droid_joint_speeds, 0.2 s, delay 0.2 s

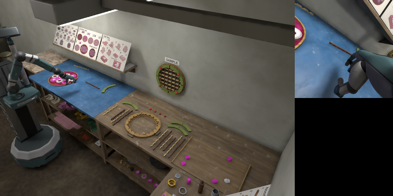R joints -67 22 115 6 0, 259 510 100, 0 0 -100, 39 92 0, 29, tips 16 16 107, 16 78 108, 7 43 74. Torso joints 514. Base. Camera 2211 -556 1393, -51 63 -59, 78 62 -1

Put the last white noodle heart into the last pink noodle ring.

[0.00, 0.00, 0.00, 0.00, 0.00, 0.69, 0.000, 0.000, 0.000, 0.000, 0.000, 0.000, 0.000, 0.000, 0.000, 0.000, 0.000, 0.000, 0.00]
